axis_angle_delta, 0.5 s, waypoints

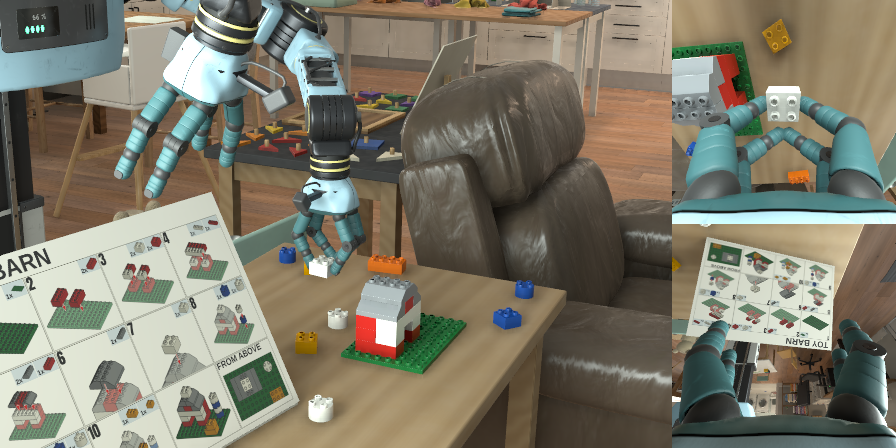R 531 -235 381, -39 -4 -92, 11 -99 0, 112, tips 19 -66 131, 19 66 131, -19 66 131, -19 -66 131. L 423 227 114, 0 0 -100, -100 -1 0, 25, tips 19 20 130, 19 -21 131, -19 -5 126, -19 5 126. Base. Camera 1178 -987 626, -50 81 -30, 85 52 1

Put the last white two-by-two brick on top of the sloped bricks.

right position: 0.0 0.0 0.0; middle: 0.0 0.0 0.0; ring: 0.0 0.0 0.0
left position: 10.4 0.9 2.7; rotation: 0.03 0.01 1.00 5.0; gripper: 1.0; thumb: 0.0 -2.1 -0.8; index: 0.0 3.3 -1.6; middle: 0.0 1.6 -0.9; ring: 0.0 -1.5 -0.9
base: 0.0 0.0 0.0
